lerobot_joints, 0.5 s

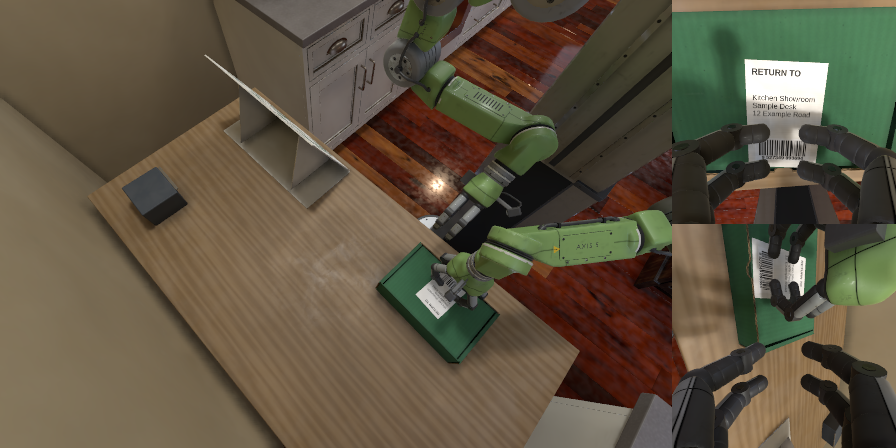R joints -96 -68 47 111 -5 -118 135, 244 -80 963, 70 -2 -71, 71 -3 70, 34, tips 18 -25 147, 18 25 146, -18 25 146, -18 -25 147. L joints -37 -53 84 59 32 -104 156, 318 19 888, 5 -2 -100, -8 -100 1, 24, tips 19 20 131, 18 -20 131, -18 -20 131, -18 20 130. Torso joints 822. Base. Camera 647 -69 1625, -30 -28 -91, -72 70 2
{"right_j1.pos": -95.9, "right_j2.pos": -67.9, "right_j3.pos": 47.0, "right_j4.pos": 111.3, "right_j5.pos": -4.9, "right_j6.pos": -117.8, "right_j7.pos": 135.0, "right_grip.pos": 27, "right_thumb_x.pos": 18.4, "right_thumb_y.pos": -24.9, "right_thumb_z.pos": 146.7, "right_index_x.pos": 18.4, "right_index_y.pos": 24.9, "right_index_z.pos": 146.4, "right_middle_x.pos": -18.4, "right_middle_y.pos": 24.6, "right_middle_z.pos": 146.4, "right_ring_x.pos": -18.4, "right_ring_y.pos": -25.0, "right_ring_z.pos": 146.6, "left_j1.pos": -37.5, "left_j2.pos": -53.4, "left_j3.pos": 83.6, "left_j4.pos": 58.7, "left_j5.pos": 31.9, "left_j6.pos": -104.2, "left_j7.pos": 155.6, "left_grip.pos": 19, "left_thumb_x.pos": 18.9, "left_thumb_y.pos": 19.7, "left_thumb_z.pos": 130.5, "left_index_x.pos": 18.4, "left_index_y.pos": -20.0, "left_index_z.pos": 130.9, "left_middle_x.pos": -18.4, "left_middle_y.pos": -20.1, "left_middle_z.pos": 130.7, "left_ring_x.pos": -18.4, "left_ring_y.pos": 20.2, "left_ring_z.pos": 130.3, "t1.pos": 822.3, "forward.pos": 0.0, "left.pos": 0.0, "turn_left.pos": 0.0}

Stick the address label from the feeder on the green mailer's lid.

{"right_j1.pos": -95.6, "right_j2.pos": -67.6, "right_j3.pos": 31.1, "right_j4.pos": 125.6, "right_j5.pos": -6.0, "right_j6.pos": -115.9, "right_j7.pos": 134.7, "right_grip.pos": 27, "right_thumb_x.pos": 18.4, "right_thumb_y.pos": -25.3, "right_thumb_z.pos": 146.3, "right_index_x.pos": 18.4, "right_index_y.pos": 24.6, "right_index_z.pos": 146.2, "right_middle_x.pos": -18.4, "right_middle_y.pos": 25.4, "right_middle_z.pos": 146.6, "right_ring_x.pos": -18.4, "right_ring_y.pos": -25.1, "right_ring_z.pos": 146.1, "left_j1.pos": -38.3, "left_j2.pos": -52.1, "left_j3.pos": 80.0, "left_j4.pos": 58.0, "left_j5.pos": 30.4, "left_j6.pos": -100.6, "left_j7.pos": 154.8, "left_grip.pos": 19, "left_thumb_x.pos": 18.9, "left_thumb_y.pos": 19.8, "left_thumb_z.pos": 130.5, "left_index_x.pos": 18.4, "left_index_y.pos": -19.9, "left_index_z.pos": 131.0, "left_middle_x.pos": -18.4, "left_middle_y.pos": -20.4, "left_middle_z.pos": 131.2, "left_ring_x.pos": -18.4, "left_ring_y.pos": 20.7, "left_ring_z.pos": 131.1, "t1.pos": 823.1, "forward.pos": 0.0, "left.pos": 0.0, "turn_left.pos": 0.0}
